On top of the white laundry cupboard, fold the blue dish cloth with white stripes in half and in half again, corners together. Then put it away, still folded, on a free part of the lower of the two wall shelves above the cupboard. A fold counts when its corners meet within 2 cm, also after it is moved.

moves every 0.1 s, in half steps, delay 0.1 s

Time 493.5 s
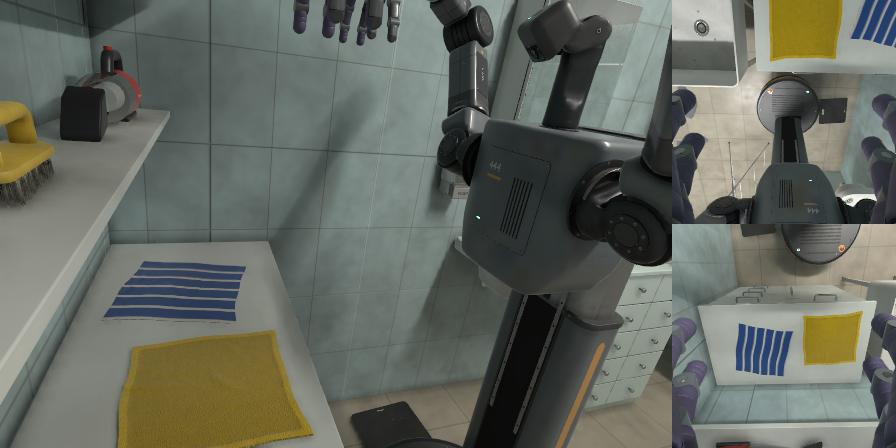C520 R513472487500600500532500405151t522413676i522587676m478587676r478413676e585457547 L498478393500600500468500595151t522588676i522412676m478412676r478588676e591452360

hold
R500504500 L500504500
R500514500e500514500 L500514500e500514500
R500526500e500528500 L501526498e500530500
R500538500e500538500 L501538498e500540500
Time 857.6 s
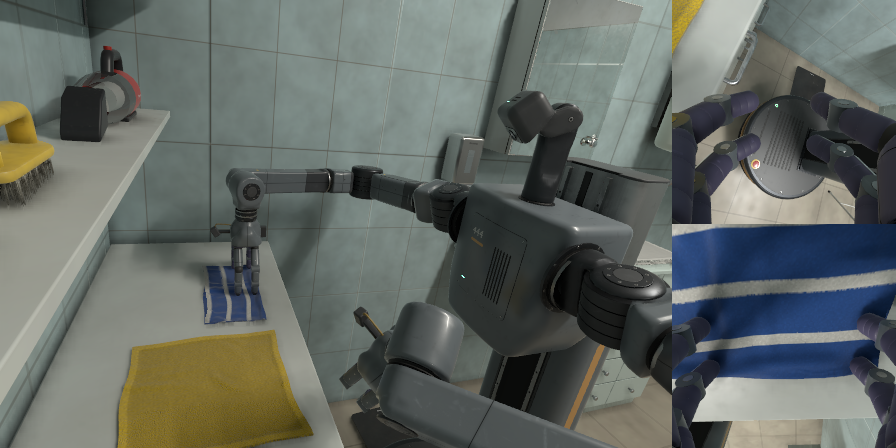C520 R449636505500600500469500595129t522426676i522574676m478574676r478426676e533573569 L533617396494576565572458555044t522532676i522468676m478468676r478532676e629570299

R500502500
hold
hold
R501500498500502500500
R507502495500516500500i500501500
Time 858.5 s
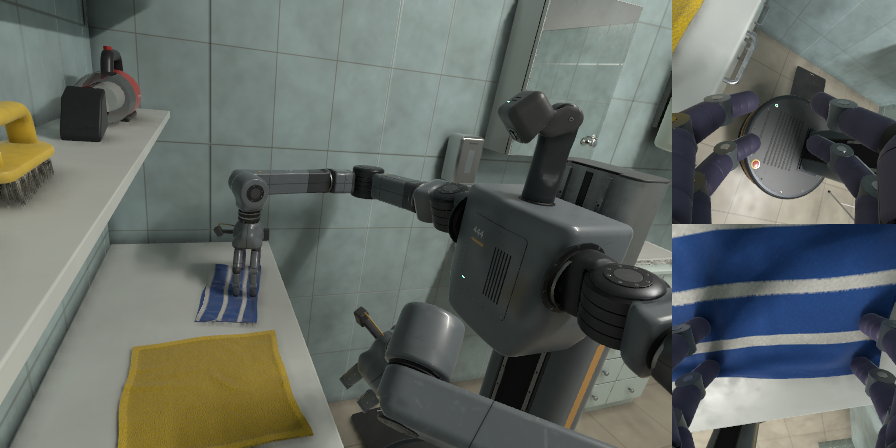C520 R451637503500600500491500600131t522426676i522576676m478575676r478426676e534573570 L533617395494576565572458555044t522532676i522468676m478468676r478532676e629570299

R514506486498538499500
R513506485498538499500r500499500
R514506483498538499500i500498500
R512506479498538499500t500499500
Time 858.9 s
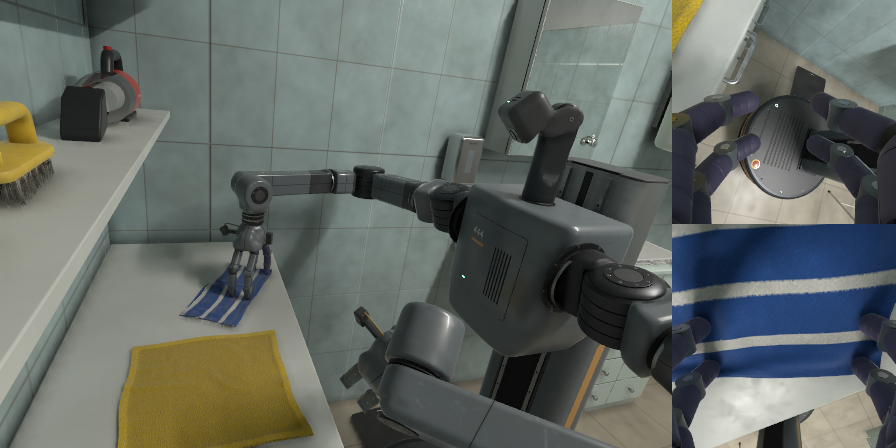C520 R454637500500600500519500598131t522426676i522576676m478575676r478426676e534573570 L533617396494576565572458555044t522532676i522468676m478468676r478532676e629570299

R512506476500538500500m500499500
R511506471500538500500
R511506468498538499500i500498501
R510506466498538499500
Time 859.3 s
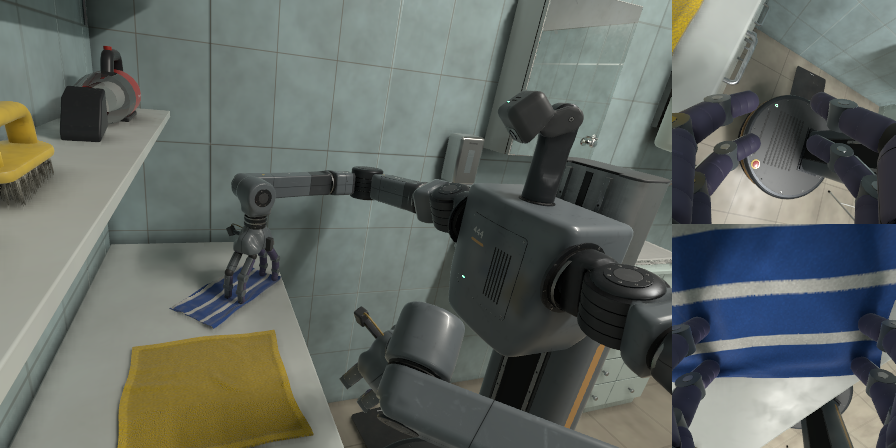C520 R457637494500600500546500589131t522425676i522575675m478575676r478426676e533573569 L533617396494576565572458555044t522532676i522468676m478468676r478532676e629570299

R509506464500538500500m500499500
R509506461500538500500r500499499
R509506458498536499500
R506504458498536499500t499500500
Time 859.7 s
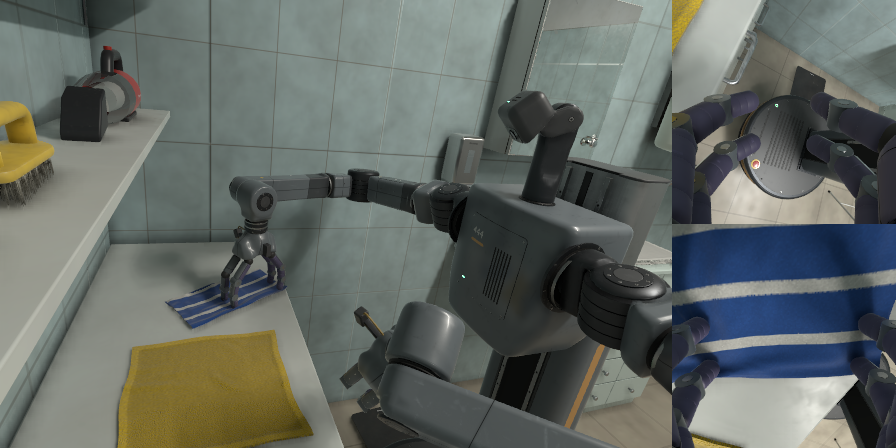C520 R459637487500600500569500572131t522425676i522575676m478575676r478426676e530575566 L533617396494576565572458555044t522532676i522468676m478468676r478532676e629570299

R504504457500538500500i500497501r500499500
R503504456500538500500
R503504456499538502500
R500504456497538500500
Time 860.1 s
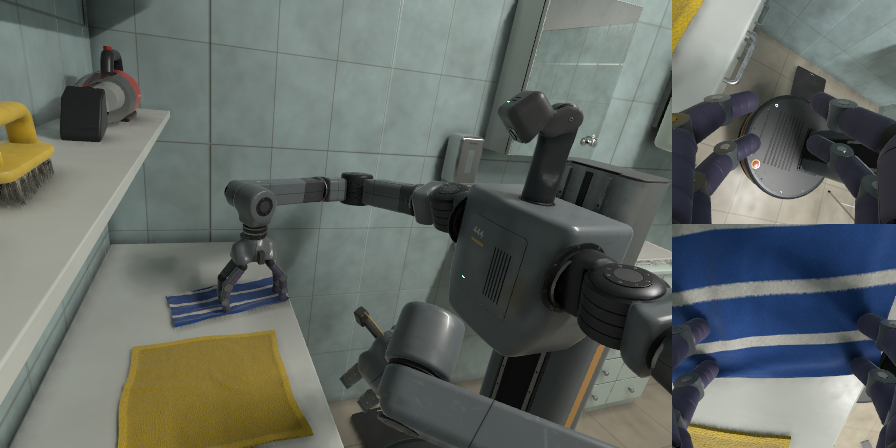C520 R460637477500600501587500550130t521425676i522575676m478574676r478425675e525577562 L533617396494576565572458555044t522532676i522468676m478468676r478532676e629570299

R499504457498534499500
R499504473500522500500t501500500
R500504490499508502500
Rr500500501
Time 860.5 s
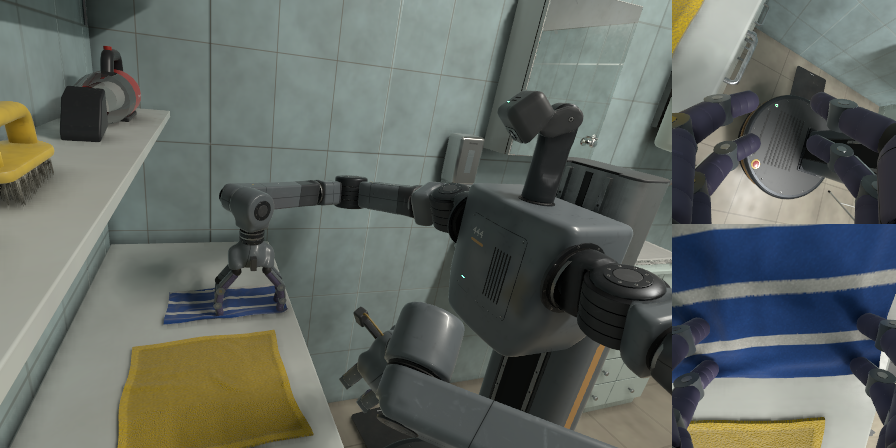C520 R460637471500600501595499531130t522425676i522574676m478574676r478425675e520579557 L533617395494576565572458555044t522532676i522468676m478468676r478532676e629570299

hold
R500498500500500500500m500501500
R499480502i500499500
R496460502497500500500i500501500r500501500
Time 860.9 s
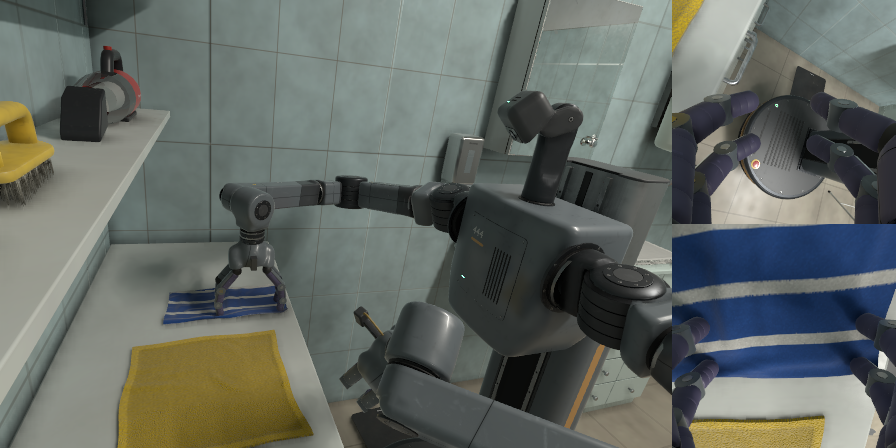C520 R460636471501600501595499531129t522425676i522573676m478574676r478425676e520579557 L533617396494576565572458555044t522532676i522468676m478468676r478532676e629570299

R484442510
R471432520499498502500
R457424527
R448420532500500500500
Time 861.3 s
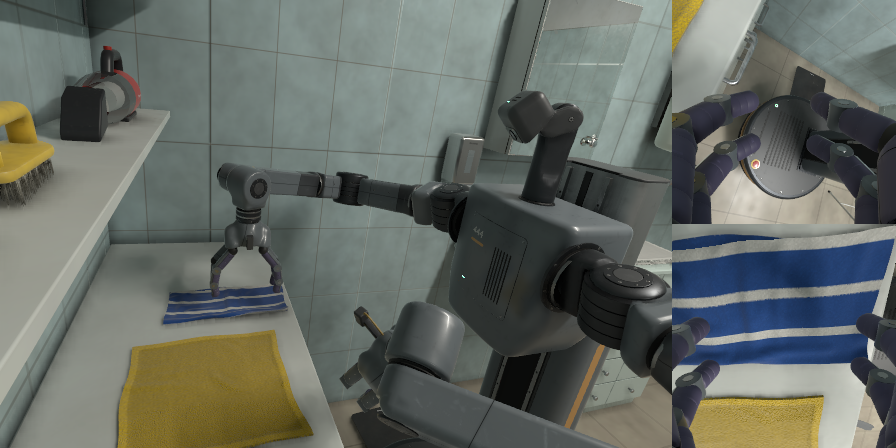C520 R457625473500600499595500532129t522425676i522574676m478575676r478426676e520576557 L533617396494576565572458555044t522532676i522468676m478468676r478532676e629570299

R442418535
R446424533
R469454519
R491486505
